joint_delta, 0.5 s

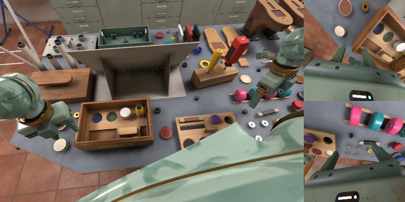R joints 24 111 -59 118 113 -67 23, 208 -520 111, -22 0 -98, 12 -99 -3, 101. L joints 78 43 -89 122 107 -107 114, 373 158 122, -2 1 -100, 2 -100 -1, 51. Torso joints 350. Base. Head -25 60. Camera 123 -28 570, 46 -21 -86, -42 -91 0

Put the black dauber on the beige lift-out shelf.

R482476439336591531455507 B500500500
